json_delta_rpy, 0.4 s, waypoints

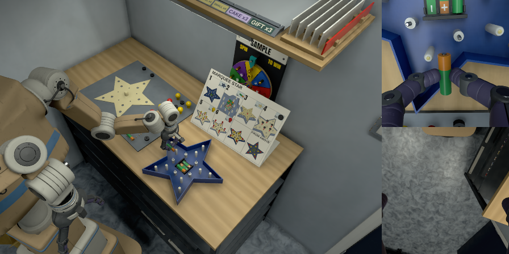R 347 -20 417, 0 0 -100, 0 100 0, 126, tips 0 -74 146, 0 74 147. L 316 508 76, -1 0 -100, -35 -94 0, 7, tips 0 12 145, 0 -12 146. Base. Camera 704 -166 1158, -25 58 -77, 91 41 1

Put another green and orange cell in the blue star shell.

{"right": {"position": {"x": 0.3, "y": 0.0, "z": -0.1}, "rotation": {"roll": 0.0, "pitch": 0.1, "yaw": 0.0}}, "left": {"position": {"x": 85.2, "y": -14.7, "z": -24.8}, "rotation": {"roll": -0.3, "pitch": -0.6, "yaw": 0.5}, "grip": 0.00, "thumb": {"thumb_x": 0.0, "thumb_y": -23.7, "thumb_z": -13.1}, "index": {"index_x": 0.0, "index_y": 34.0, "index_z": -21.3}}, "base": {"forward": 0.0, "left": -0.1, "turn_left": 0.0}}
